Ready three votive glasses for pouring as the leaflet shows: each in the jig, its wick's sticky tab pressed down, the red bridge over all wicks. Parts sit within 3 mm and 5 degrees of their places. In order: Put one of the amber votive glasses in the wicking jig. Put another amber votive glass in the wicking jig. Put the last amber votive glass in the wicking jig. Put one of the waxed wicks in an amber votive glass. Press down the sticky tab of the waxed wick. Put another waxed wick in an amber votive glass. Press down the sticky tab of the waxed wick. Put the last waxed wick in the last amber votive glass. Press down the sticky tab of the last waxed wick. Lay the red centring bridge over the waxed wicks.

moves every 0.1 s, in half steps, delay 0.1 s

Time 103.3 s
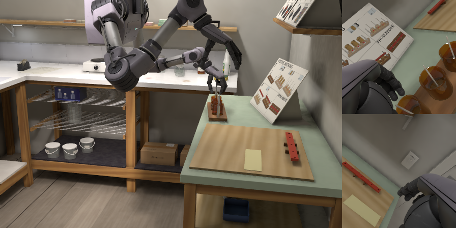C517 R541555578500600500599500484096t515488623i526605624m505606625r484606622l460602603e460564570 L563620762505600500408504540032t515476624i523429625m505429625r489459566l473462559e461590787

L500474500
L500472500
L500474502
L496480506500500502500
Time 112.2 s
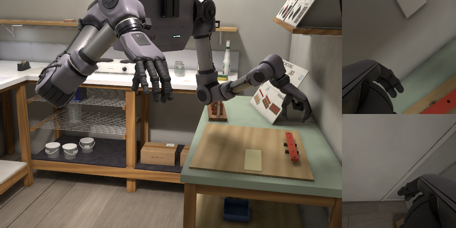C517 R488555473500600500567500425096t515488623i526605624m505606625r484606622l460602603e420564518 L620612609500600500402500521046t515484624i523423625m505422625r489459566l473462559e543599663

L502570508
L502562504498498500500
L500554502
L500548502
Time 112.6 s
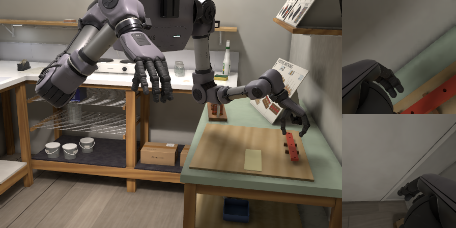C517 R488555473500600500567500425096t515488623i526605624m505606625r484606622l460602603e420564518 L621626610499600500402499520046t515484624i523423625m505422625r489459566l473462559e538599668

L500546500
L500540500
L500530500
L500516502
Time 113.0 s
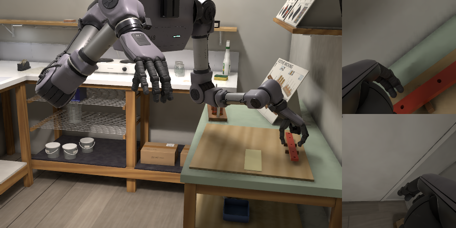C517 R488555473500600500567500425096t515488623i526605624m505606625r484606622l460602603e420564518 L620635610499600500402499520046t515484624i523423625m505422625r489459566l473462559e536599668

hold
L500500500
Lt500498500i500501500m500501500
Lt500494500i500504500m500505500
Lt500491500i499508500m500508500
Lt500489500i499510500m500511500
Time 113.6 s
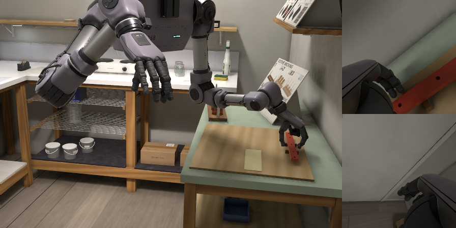C517 R488555473500600500567500425096t515488623i526605624m505606625r484606622l460602603e420564518 L620637610500600500402500520043t515482624i523424625m505424625r489459566l473462559e535599669

Lt500490500i499511500m500511500
Lt501500500i500499500m500501500
Lt501496499i500501500m500502499r500500498l500500499
Lt501489497i500503499m500504498r500500497l500500497
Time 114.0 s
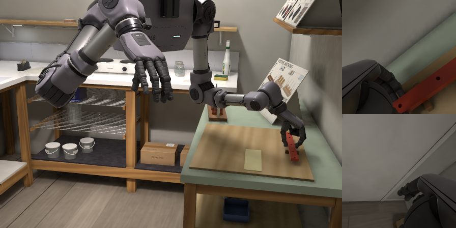C517 R488555473500600500567500425096t515488623i526605624m505606625r484606622l460602603e420564518 L620636610500600500402500520024t515473624i522434625m505434626r489459566l473462559e535599669

Lt501483495i499509498m500508497
Lm500508497r500500497
Lt501486496i499508498m500509497r500500497l500500498
Ll500500498
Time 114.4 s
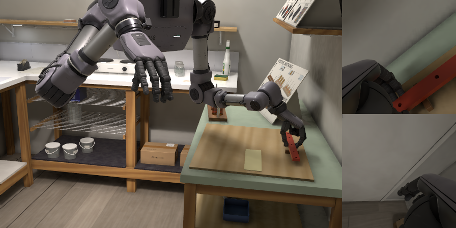C517 R488555473500600500567500425096t515488623i526605624m505606625r484606622l460602603e420564518 L620637610500600500402500520021t515470623i522433625m505434625r489459563l473462556e535599669

Lr500500497l500500498
Lm500508497l500499498
hold
L500500502r500499497l500499498
hold
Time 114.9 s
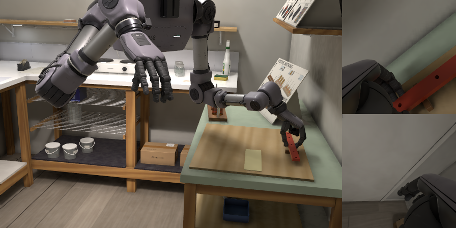C517 R488555473500600500567500425096t515488623i526605624m505606625r484606622l460602603e420564518 L620637610500600500402500520021t515470624i522434625m505434625r489459559l473461553e535599669

hold
Lr500499499l500499498
hold
hold
L500484500
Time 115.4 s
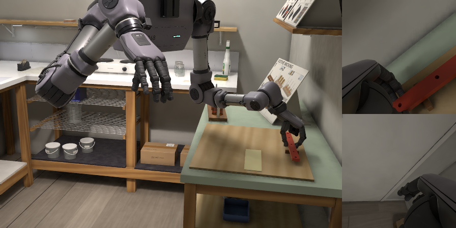C517 R488555473500600500567500425096t515488623i526605624m505606625r484606622l460602603e420564518 L620637611500600500402500520021t515470624i522434625m505434625r488458556l472460551e535599669

L500466500
L502446500
L502426500
L500410500502504500500
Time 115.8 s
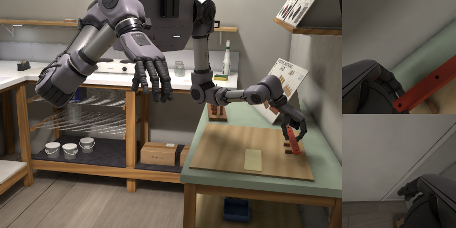C517 R488555473500600500567500425096t515488623i526605624m505606625r484606622l460602603e420564518 L620628611500600500402500520021t515470624i522434625m505434625r488458556l472460551e537599669

L498404500502510500500
L500408498500518500500
L500426500500522500500
L500448500500518500500
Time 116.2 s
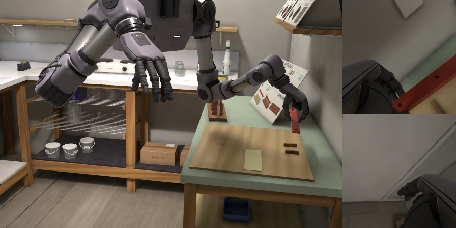C517 R488555473500600500567500425096t515488623i526605624m505606625r484606622l460602603e420564518 L620608610501600500404501529021t515470624i522434625m505434625r488458556l472460551e544598669

L500470500502512500500
L500486500
L500496500500502502500
hold
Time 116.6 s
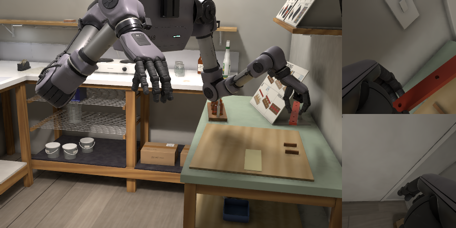C517 R488555473500600500567500425096t515488623i526605624m505606625r484606622l460602603e420564518 L620603611501600501407500536021t515470624i522434625m505434625r488458556l472460551e550597671

hold
B499500500
B495501502
B487504506
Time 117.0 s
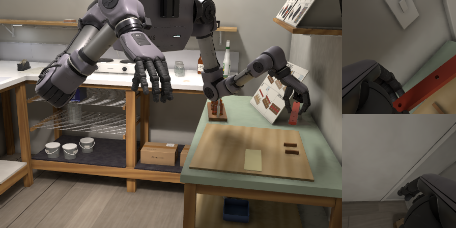C517 R488555473500600500567500425096t515488623i526605624m505606625r484606622l460602603e420564518 L620603611500600501407500537021t515470624i522434625m505434625r488458556l472460551e551596672

B478507510
B468510514
B461512517
B454513521
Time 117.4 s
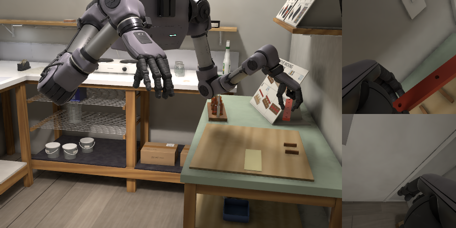C517 R489555483500600500569500428096t515488623i526605624m505606625r484606622l460602603e419564525 L616603626500600500406500533021t515470624i522434625m505434625r488458556l472460551e546596682

B448515524
B442516526
B437518528
B435518528
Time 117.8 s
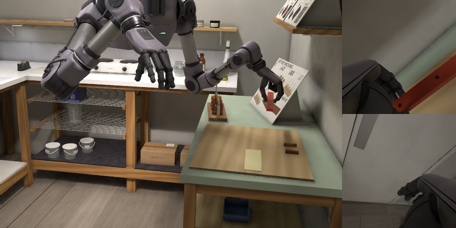C517 R488555506500600500574500433096t515488623i526605624m505606625r484606622l460602603e417564542 L605603658500600501404500526021t515470624i522434625m505434625r488458556l472460551e532596707

L500498498500500498500 B434519529
B435519529
L500500500 B434519530
B438517528
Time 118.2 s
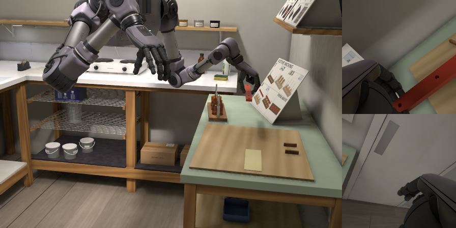C517 R485555534500600500580500440096t515488623i526605624m505606625r484606622l460602603e411564563 L588602695501600501402500518021t515470624i522434625m505434625r488458556l472460551e511597737

B442516526
B447515524
B454513521
B460512518
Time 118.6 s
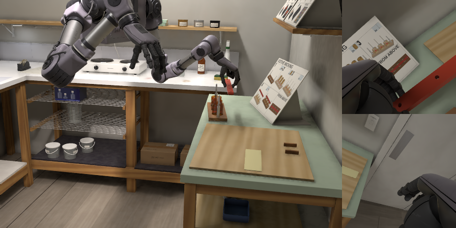C517 R481555558500600500584500446096t515488623i526605624m505606625r484606622l460602603e404564581 L571603726501600501401501510021t515470624i522434625m505434625r488458556l472460551e490596763

B468510514
B476507511
B485504507
hold
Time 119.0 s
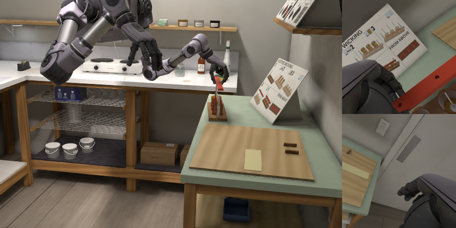C517 R478555570500600500586500450096t515488623i526605624m505606625r484606622l460602603e400564592 L561603742501600501400501506021t515470624i522434625m505434625r488458556l472460551e477596777

hold
hold
hold
hold
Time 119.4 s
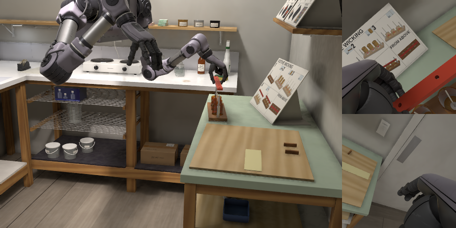C517 R478555570500600500586500450096t515488623i526605624m505606625r484606622l460602603e399564592 L561603742501600501400501506021t515470624i522434625m505434625r488458556l472460551e475596778

hold
L502510500500502500500
L502522500498504500500
L502528498498504500500
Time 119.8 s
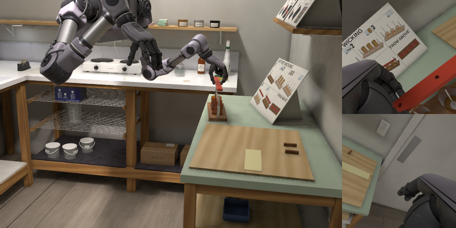C517 R478555570500600500586500450096t515488623i526605624m505606625r484606622l460602603e399564592 L561604742501600501400501507021t515470624i522434625m505434625r488458556l472460551e475596779

L502526498498504500500
L502514498t502486496r500499499
hold
hold
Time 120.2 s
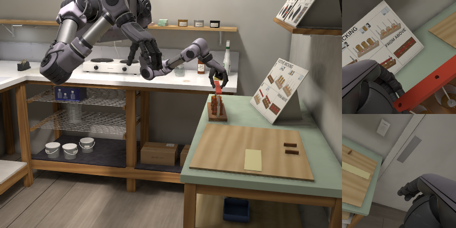C517 R478555570500600500586500450096t515488623i526605624m505606625r484606622l460602603e399564592 L561608742501600499400501509021t515470624i522434625m505434625r488457556l472460551e473596781

L500500500
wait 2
L502500500
L502500498
hold
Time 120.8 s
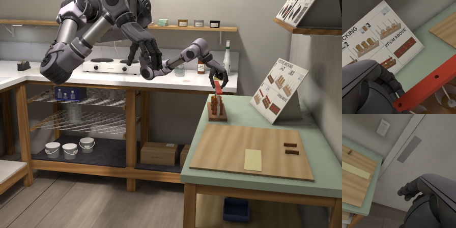C517 R478555570500600500586500450096t515488623i526605624m505606625r484606622l460602603e399564593 L562608742501600499400501509021t516470624i522434625m505435625r488457555l472460551e473596781

hold
hold
L500498502500502500500
L500498502500504502500
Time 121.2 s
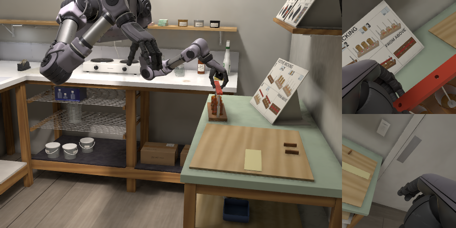C517 R478555570500600500586500450096t515488623i526605624m505606625r484606622l460602603e399564593 L562608742501600499400501509021t516470624i522434625m505435625r488457555l472460551e473596780

hold
L500500500500502500500
hold
L500500500
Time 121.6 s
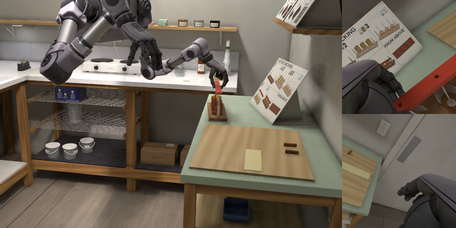C517 R478555570500600500586500450096t515488623i526605624m505606625r484606622l460602603e399564593 L561608742500600499401500511021t516470624i522434625m505435625r488457555l472460551e474596782

hold
L500502500
L500504500
L500504500
L500504500
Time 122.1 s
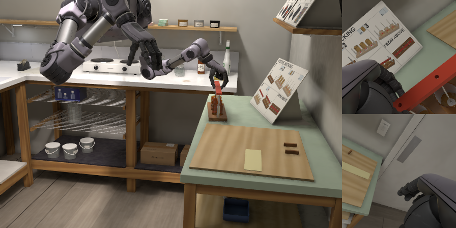C517 R478555570500600500586500450096t515488623i526605624m505606625r484606622l460602603e399564593 L562609742500600499401500511021t516470624i522434625m505435625r488457555l472460551e473596782

L500506500
L500506500
L500508500
L500508500
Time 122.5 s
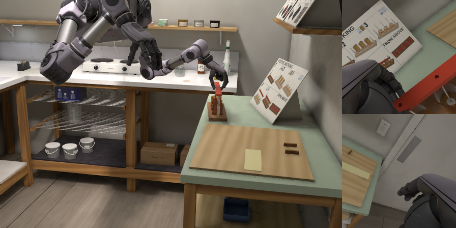C517 R478555570500600500586500450096t515488623i526605624m505606625r484606622l460602603e399564593 L562610742500600499401500511021t516470624i522434625m505435625r488457555l472460551e473596782

L500510500
L500510500
hold
hold
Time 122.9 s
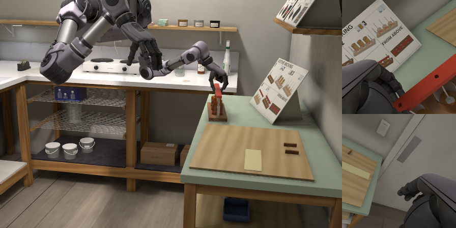C517 R478555570500600500586500450096t515488623i526605624m505606625r484606622l460602603e399564593 L561612742500600499401500511021t516470624i522434625m505435625r488457555l472460551e472596782

hold
L500506500
L500512500
L500516500
L500516500
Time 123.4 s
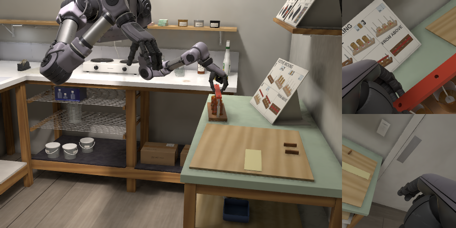C517 R478555570500600500586500450096t515488623i526605624m505606625r484606622l460602603e399564593 L561614742500600499401500511021t516470624i522434625m505435625r488457555l472460551e471596782

L500514500
L500514500
L500514500
L500516498
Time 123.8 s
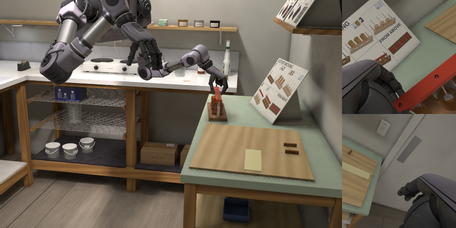C517 R478555570500600500586500450096t515488623i526605624m505606625r484606622l460602603e399564593 L562617742500600499401500511021t516470624i522434625m505435625r488457555l472460551e470597781

L500516498
L500516500
L500514500
L500514500t500486496m500507498
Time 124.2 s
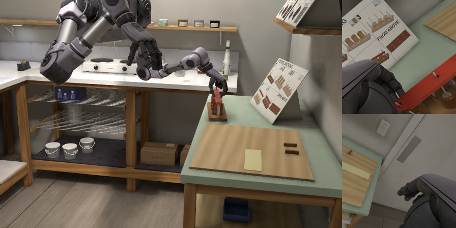C517 R478555570500600500586500450096t515488623i526605624m505606625r484606622l460602603e399564593 L562621742500600499401500511021t516470624i522434625m505435625r488457555l472460551e468597781

L500510500
L500506500
L500504500
L500502500
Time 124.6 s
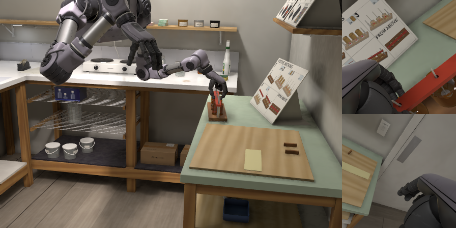C517 R478555570500600500586500450096t515488623i526605624m505606625r484606622l460602603e399564593 L562623742500600499401500511021t515470624i522434625m505435625r488457555l472460551e467597780

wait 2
Lt500493498i500504499m500504499
Lt501500500i500501500m500501500
Lt500501500i500499500m500499500
Li500499500
Lt499500500i500499500m500499500
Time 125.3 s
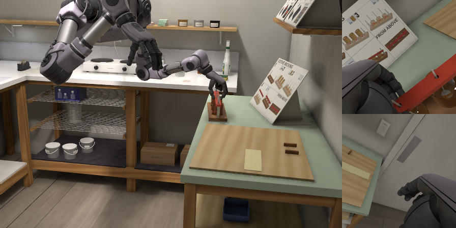C517 R478555570500600500586500450096t515488623i526605624m505606625r484606622l460602603e399564593 L562623742500600499401500511024t516472624i522433625m505433625r488457555l472460551e467597780

Lt500501500i500499500m500499500
Lt500505500i501495500m500494500
Lt500511500i501491500m500490500r500502505l500501504
Lt500509500m500492500r500503506l501502506
Li500496500r500502507l501502506
Lr500501505l500501505
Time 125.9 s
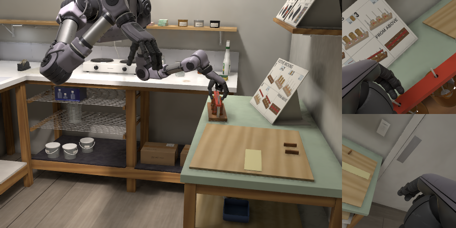C517 R478555570500600500586500450096t515488623i526605624m505606625r484606622l460602603e399564593 L562623742500600499401500511041t515481624i523425625m505425625r488459559l473461554e467597780

Lr500501504
L500492500r500501503l500500502
L500476500r500500502
L502452500
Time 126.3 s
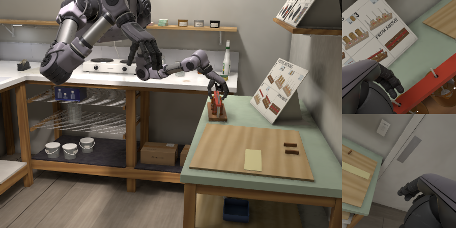C517 R478555570500600500586500450096t515488623i526605624m505606625r484606622l460602603e399564593 L561623742500600499401500511044t515483624i523424625m505424625r489460565l473462559e467597780

L502430500
L496410502
L488400502
L476404504
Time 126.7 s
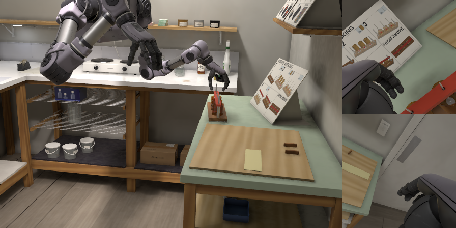C517 R478555570500600500586500450096t515488623i526605624m505606625r484606622l460602603e399564593 L561608742500600499401501511044t515483624i523424625m505424625r489460566l473462559e473596782

L462416506
L458438508
L466456506
L482476502
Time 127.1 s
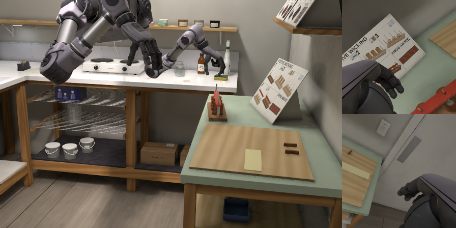C517 R478555570500600500586500450096t515488623i526605624m505606625r484606622l460602603e399564592 L554590743501600499401501511044t515483624i523424625m505424625r489460566l473462559e479594784

L492490500
hold
hold
hold
